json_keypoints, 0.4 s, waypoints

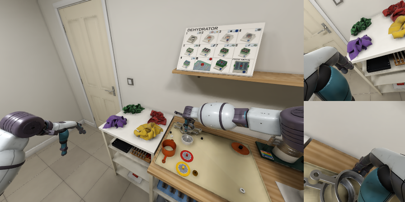R 872 -122 76, 6 -3 -100, 90 -44 7, 96, tips 22 2 154, 34 119 156, 9 118 154. L 419 552 211, 0 0 -100, -98 -18 0, 119, tips 21 14 152, 30 -130 154, 6 -130 154. Base. Camera 136 23 684, 86 22 -47, 25 -97 0
{"right": {"points": [864.3, -118.8, 196.0, 819.9, -97.1, 72.3, 923.7, -147.8, 80.4], "thumb": [21.9, 2.4, 153.8], "index": [33.7, 119.2, 155.7], "middle": [9.2, 117.9, 154.1]}, "left": {"points": [419.0, 551.7, 331.3, 350.7, 539.8, 211.2, 487.5, 564.3, 211.4], "thumb": [21.4, 13.5, 151.9], "index": [29.9, -129.6, 153.6], "middle": [5.8, -130.1, 154.5]}, "base": [0.0, 0.0, 0.000]}

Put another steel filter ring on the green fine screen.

{"right": {"points": [820.2, -251.3, 268.4, 783.1, -232.7, 145.1, 873.0, -277.7, 152.5], "thumb": [22.4, 28.4, 153.7], "index": [33.3, 110.3, 157.1], "middle": [9.0, 102.5, 153.4]}, "left": {"points": [418.1, 550.9, 331.5, 349.8, 539.1, 211.4, 486.6, 563.6, 211.6]}, "base": [-0.1, 0.0, 0.000]}
